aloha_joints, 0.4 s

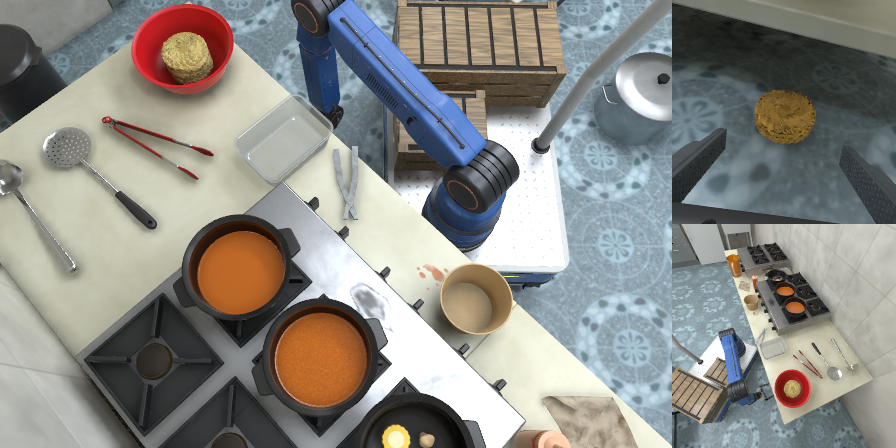R joints 134 69 116 86 52 -8, 67 -595 103, 65 -46 -60, -57 -82 1, 128. Camera 858 -416 1832, -35 -1 -94, -2 100 0
[2.334, 1.210, 2.024, 1.497, 0.915, -0.133, 1.00]

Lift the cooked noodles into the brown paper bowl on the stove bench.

[2.313, 1.242, 2.005, 1.521, 0.946, -0.142, 1.00]
